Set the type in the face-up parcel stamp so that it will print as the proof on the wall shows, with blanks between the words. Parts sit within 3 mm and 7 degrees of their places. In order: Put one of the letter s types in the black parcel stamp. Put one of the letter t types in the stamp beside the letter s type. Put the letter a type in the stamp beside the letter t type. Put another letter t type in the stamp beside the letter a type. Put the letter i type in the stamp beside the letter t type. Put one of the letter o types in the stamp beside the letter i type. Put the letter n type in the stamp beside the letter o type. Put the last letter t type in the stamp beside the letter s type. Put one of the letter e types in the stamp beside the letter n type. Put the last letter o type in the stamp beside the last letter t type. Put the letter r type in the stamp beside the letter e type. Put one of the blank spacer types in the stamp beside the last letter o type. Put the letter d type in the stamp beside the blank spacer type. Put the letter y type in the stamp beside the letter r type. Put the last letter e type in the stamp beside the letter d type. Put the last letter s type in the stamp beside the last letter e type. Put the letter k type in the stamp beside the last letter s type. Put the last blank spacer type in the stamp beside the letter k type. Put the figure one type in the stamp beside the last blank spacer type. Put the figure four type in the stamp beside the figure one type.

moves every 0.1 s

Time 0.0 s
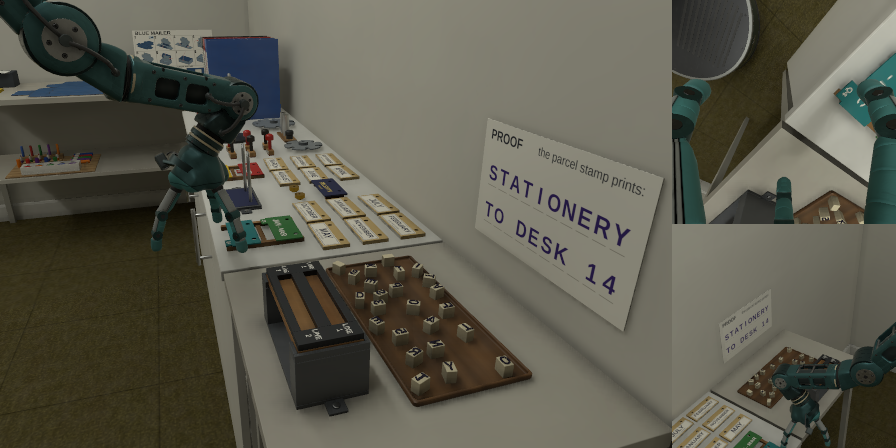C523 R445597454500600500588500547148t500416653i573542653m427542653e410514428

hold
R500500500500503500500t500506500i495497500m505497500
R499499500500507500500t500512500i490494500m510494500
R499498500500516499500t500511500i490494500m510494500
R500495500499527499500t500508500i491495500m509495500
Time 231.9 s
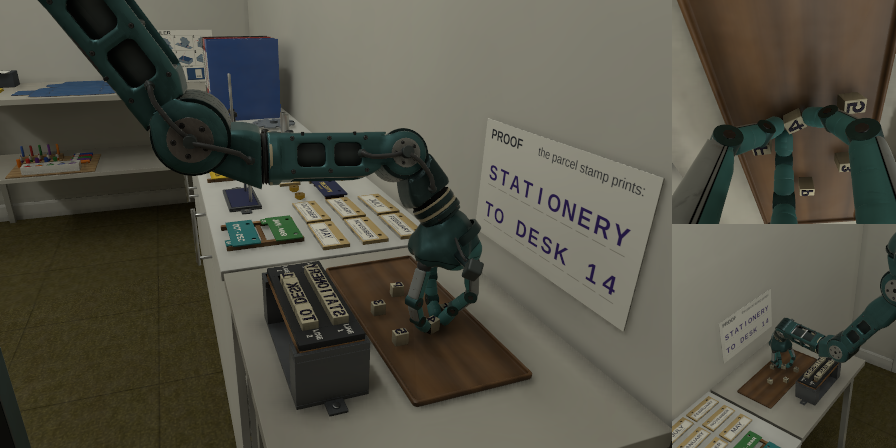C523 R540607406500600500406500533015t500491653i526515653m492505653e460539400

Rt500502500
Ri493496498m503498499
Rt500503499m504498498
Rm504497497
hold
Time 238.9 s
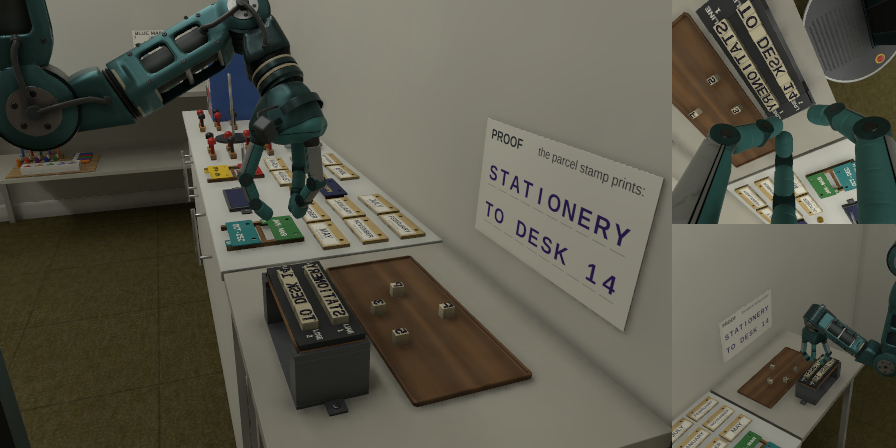C523 R488564406502600497425503566021t500490652i530517653m491505652e418528393

R500481500e499479500
R500485500e498479499
R500492500e498485499
hold
hold
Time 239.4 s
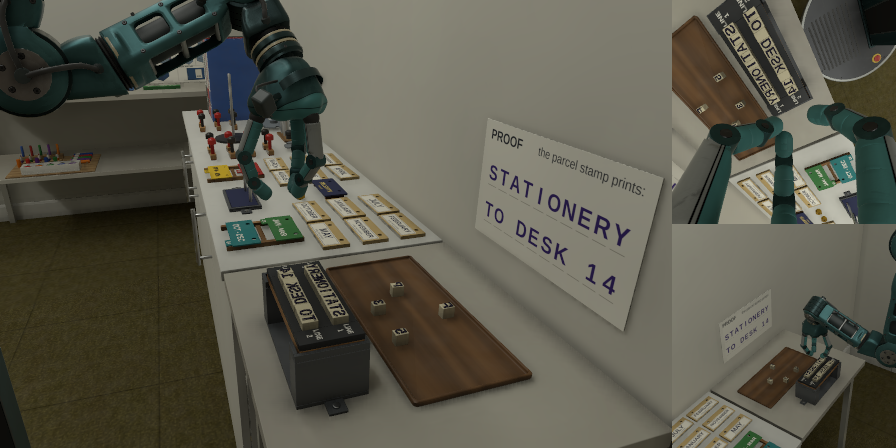C523 R488558406501600497425503566021t500490652i530517653m491505652e417520392

hold
hold
Rt500496500i494497500m496503500
Rt500488500i490494500m488507500
Rt500483500i496498500m486508500
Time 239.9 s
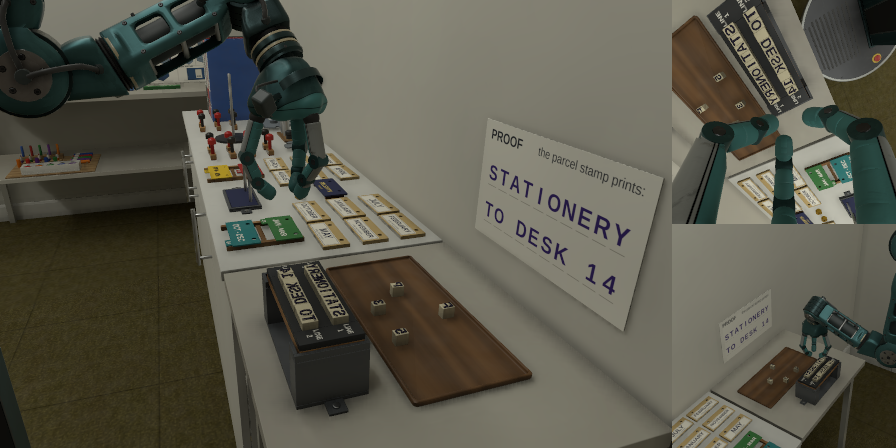C523 R488558406501600497425503566026t500482652i524514653m484509652e417520392

Rt500481500i505503500m484509500
Rt500485500i512507500m483510500
Rt500482500i515508500m483510500
Rt500481500i515509499m483510500
Rt500480500i516509500m484510500
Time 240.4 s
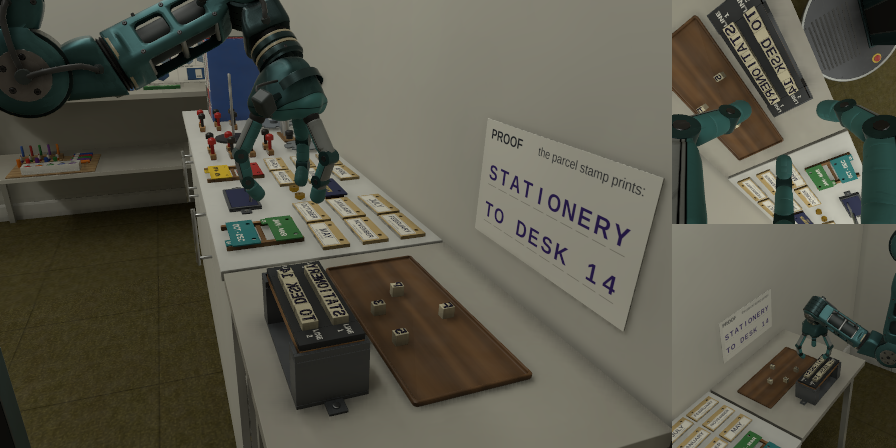C523 R488558407501600497425503566078t500452652i541524652m459524652e417520392

Rt500482500i516509500m484509500
Rt500486500i516509500m484509500
Rt500484500i516509500m484509500
Rt500482500i516509500m484509500
Rt500482500i514508499m485508499
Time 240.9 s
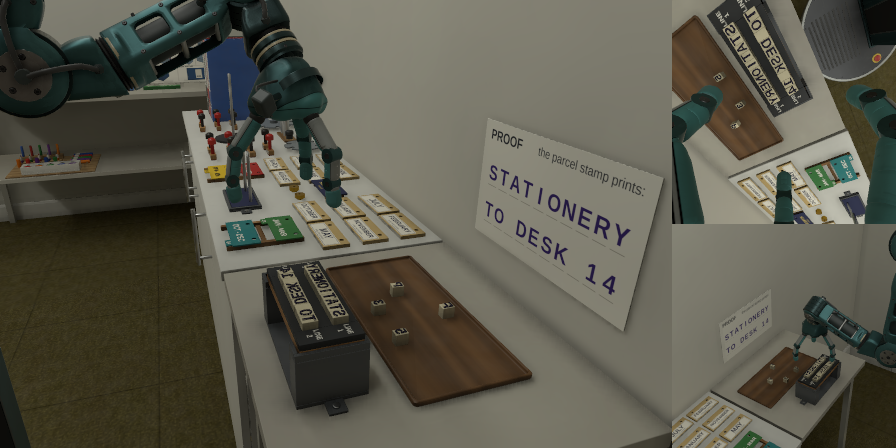C523 R488558407501600497425503566137t500424653i567539653m434538653e417520392

Rt500489500i509505499
hold
Rm499501500
Rt500499500
hold
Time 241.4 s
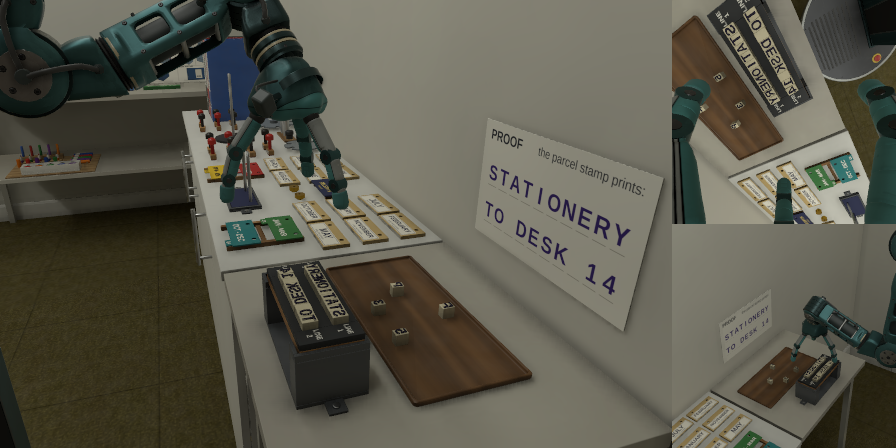C523 R488558407501600497425503566148t500415653i573542652m427542652e417520392

hold
Rt500501500
hold
hold
hold
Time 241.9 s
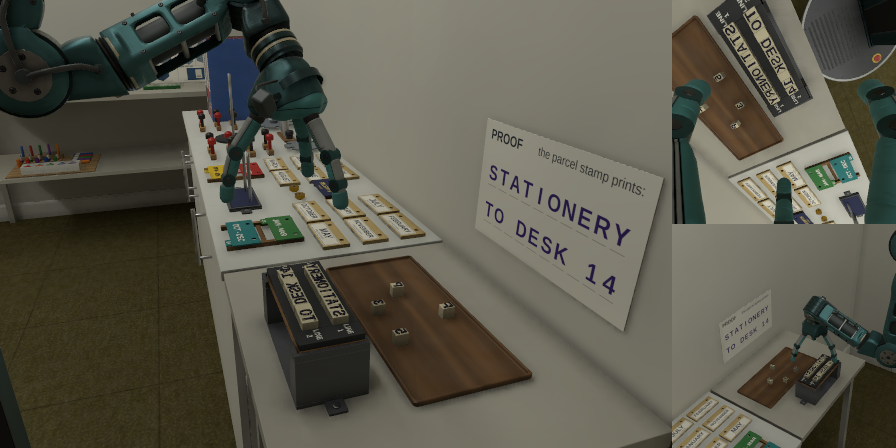C523 R488558406501600497425503566148t500416653i573542652m427542652e417520392

done
